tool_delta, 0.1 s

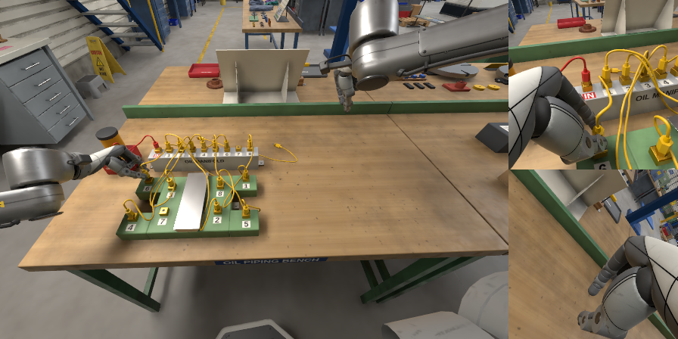R 261 283 537, 30 95 -1, 2 0 100, 13, tips 15 30 134, 16 71 135, 7 47 80, -11 44 71. L -340 447 420, 52 84 13, 11 8 -99, 2, tips 16 -37 134, 17 -61 136, 7 -49 68, -11 -47 60. Base. Head -9 46. Camera 535, 0 72 69, 100 0 0

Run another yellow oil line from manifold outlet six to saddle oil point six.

R500500500500500500499t500499500i500500500m500500500r500500500 L497500504500500500498t502481494i503519492m500500500r500501500 B500500500
